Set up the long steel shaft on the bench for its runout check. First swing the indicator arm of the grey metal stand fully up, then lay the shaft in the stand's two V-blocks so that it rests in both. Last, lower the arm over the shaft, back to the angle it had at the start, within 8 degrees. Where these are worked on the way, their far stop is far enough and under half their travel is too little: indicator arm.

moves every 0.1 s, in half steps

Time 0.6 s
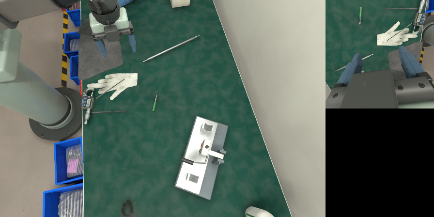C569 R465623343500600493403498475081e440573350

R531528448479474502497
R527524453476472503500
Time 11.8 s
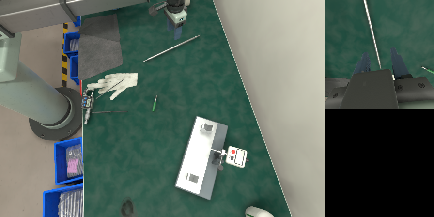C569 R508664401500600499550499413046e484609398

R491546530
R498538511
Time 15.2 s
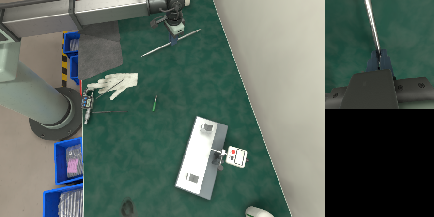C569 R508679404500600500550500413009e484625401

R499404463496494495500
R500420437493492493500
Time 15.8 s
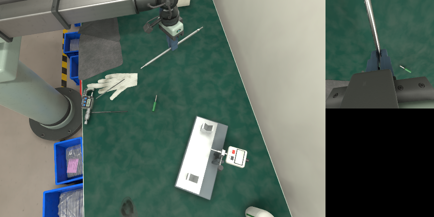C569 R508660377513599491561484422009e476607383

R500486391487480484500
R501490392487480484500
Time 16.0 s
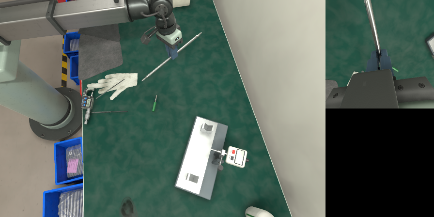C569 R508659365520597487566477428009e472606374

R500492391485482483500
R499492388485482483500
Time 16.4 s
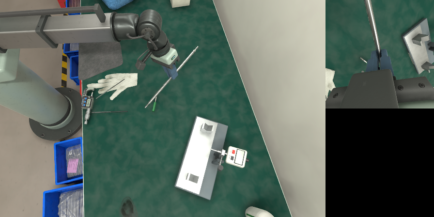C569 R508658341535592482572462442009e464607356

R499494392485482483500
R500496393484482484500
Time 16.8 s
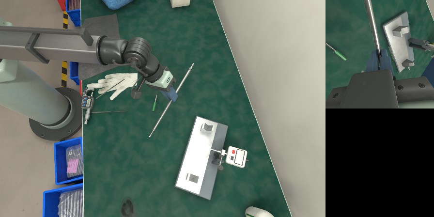C569 R508657317548585478573447457009e457610336

R501496392487482484500
R506500392487482484500
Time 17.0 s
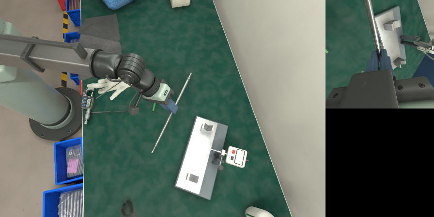C569 R508656305555581478573441465009e453612326

R512504394489484485500
R523510399491488489500
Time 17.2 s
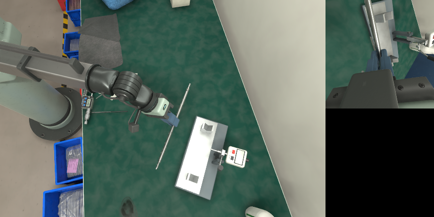C569 R510657293560577478571436472009e451615316

R536516406493492493500
R553524427
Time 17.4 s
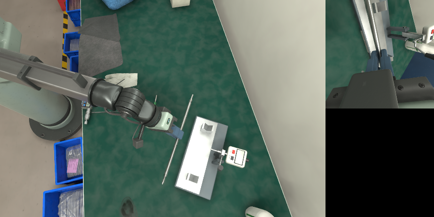C569 R514659283563575478571434475009e454617306

R560528451498498499500
R553524473
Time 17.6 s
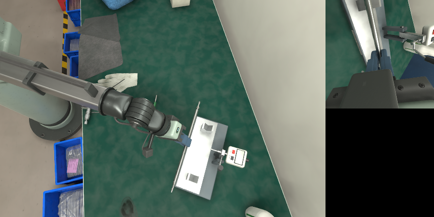C569 R521663279563575478571434476009e460620301

R536518483
R519510494
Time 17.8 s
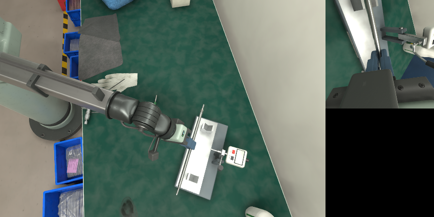C569 R525665278563575478571434476009e464622299

R506502499
hold
hold
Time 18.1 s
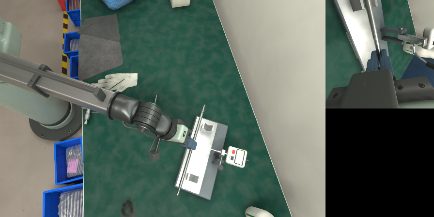C569 R525665278563575478571434476009e465623299

R509508497
R523518491
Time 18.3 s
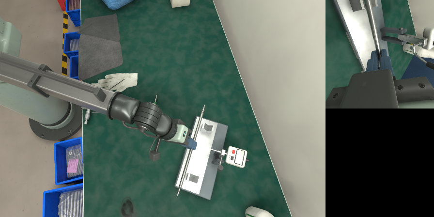C569 R525665278563575478571434476009e466623298

R537532489
R541542487499500497500
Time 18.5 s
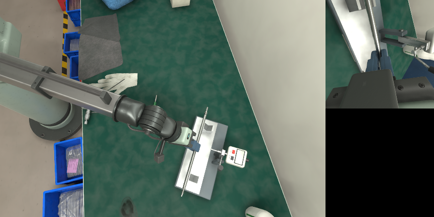C569 R529669276563575478571434476009e470626297

R534542489
R521536495
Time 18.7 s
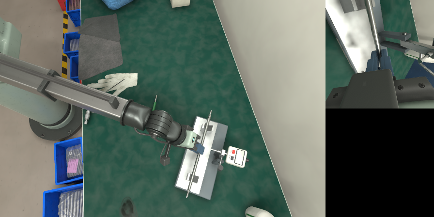C569 R533674275564574478570433476009e473631296

R508530498
R501522498
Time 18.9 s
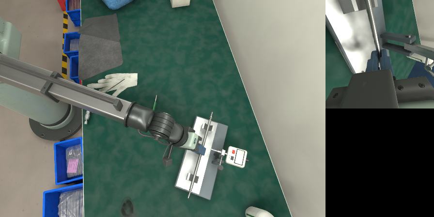C569 R535677275564574478570433476009e475634296

R500514500
R500510500500500500529
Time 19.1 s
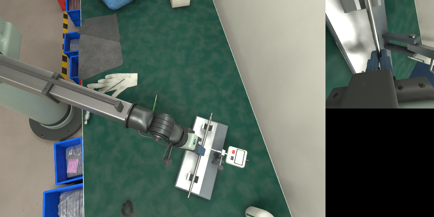C569 R535679275564574478570433476009e475636296

R500506500
hold
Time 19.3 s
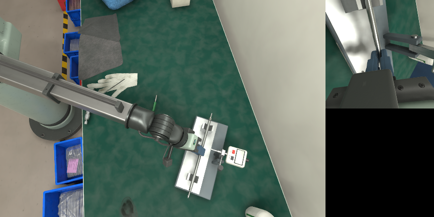C569 R535680275564574478570433476009e475637296

hold
hold
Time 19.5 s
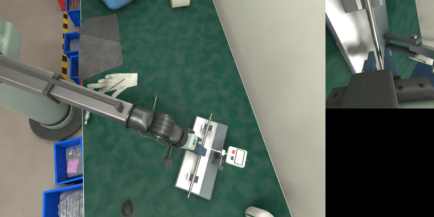C569 R535680275564574478570433476025e475637296

hold
hold
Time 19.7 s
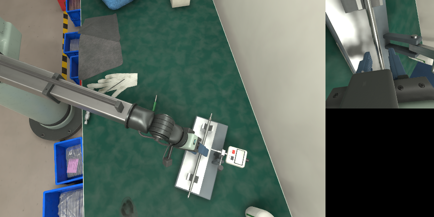C569 R535680275564574478570433476038e475637296

hold
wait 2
R488490504
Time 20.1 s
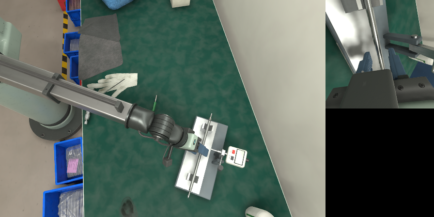C569 R535680275564574478570433476038e475637296

R473480508499500502500
R457464514498500503500
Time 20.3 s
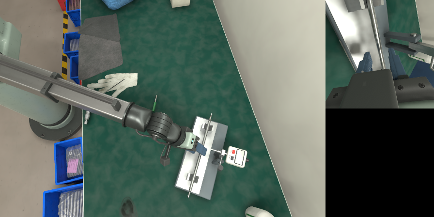C569 R532678275563574478570433476038e472635297

R447452517494502505503
R449442514485504514500
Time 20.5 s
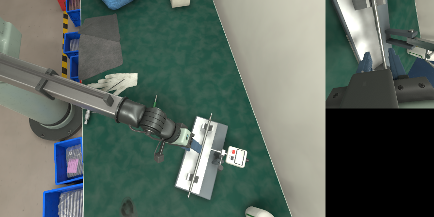C569 R526672277562575476571434477038e467630299

R464436507480504522504
R484434499476504527500
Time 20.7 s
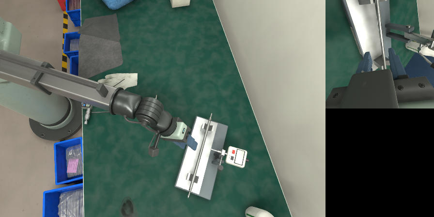C569 R522666278555578470576438481040e466622303

R499434494475506526500
R511438488475506526500
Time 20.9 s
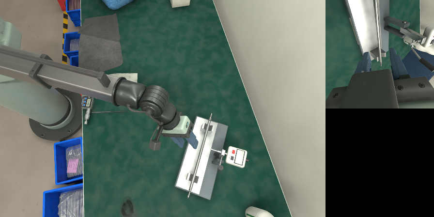C569 R521658277546580461582445485042e471615307

R519442486475504526500
R525444485475504526500
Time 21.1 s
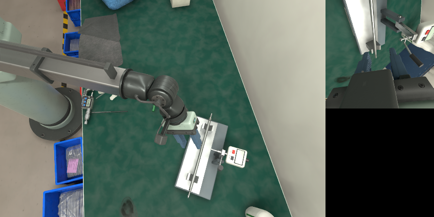C569 R523652276538580453587452489042e477609310

R529442483475506526500
R531446483475506526500
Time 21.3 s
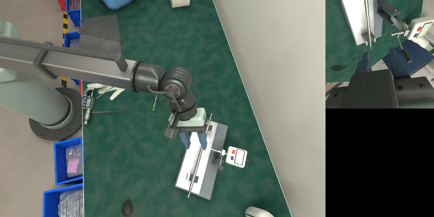C569 R526645274529578445591460491042e486603312

R536452483475504526500
R542458478475504526500
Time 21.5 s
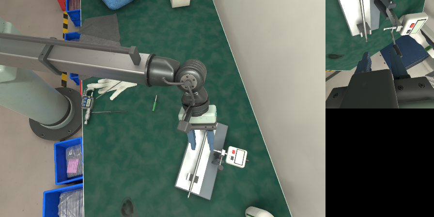C569 R530640272520575437595469493042e494600314

R546468471477506523500
R545494456480504518500
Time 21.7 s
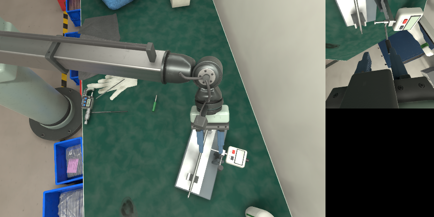C569 R535636269512570430597477493042e504599315

R537518443487502513500
R522530447493502507500
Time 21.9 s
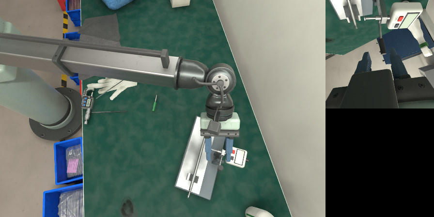C569 R539638263508567426598482494042e511602311

R509530462499500502492
R502524472500500500500
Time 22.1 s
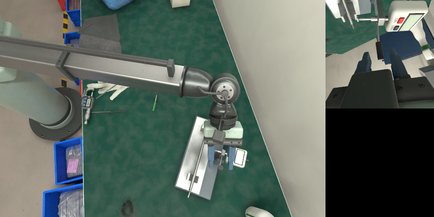C569 R541641259507567426598483494042e513606307

R501516481
R501508491
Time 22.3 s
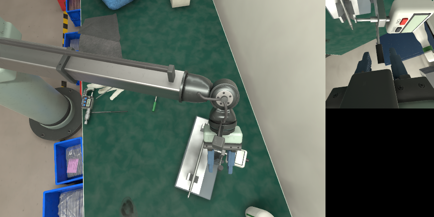C569 R541643256507566426598483493038e513607305

R499502497
R500500500500500500466
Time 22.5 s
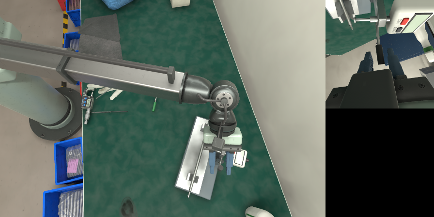C569 R541643256507566426598483493034e513607305

hold
hold
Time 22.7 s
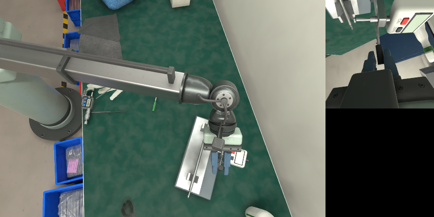C569 R541643256507566426598483493016e513607305

hold
hold
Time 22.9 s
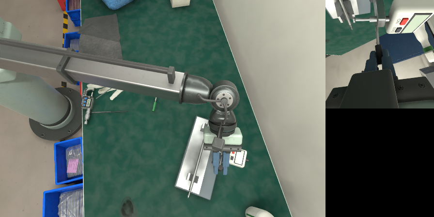C569 R541643256507566426598483493013e513607305

hold
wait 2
R493502503498504492500
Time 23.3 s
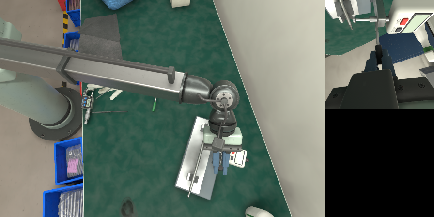C569 R541643256507566425598482493013e513607305

R485504504497508483500
R478508507495514475500
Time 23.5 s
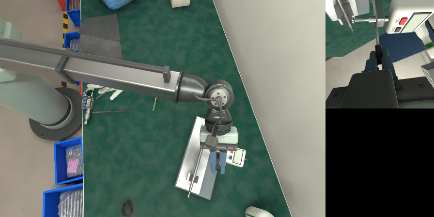C569 R539644257510564424596474491013e510609306

R474510509496518471500
R472512510498518467500
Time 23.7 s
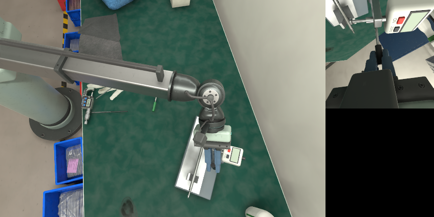C569 R536645258512561422592463485013e506611308

R472514510499518466500
R474516509499518466500
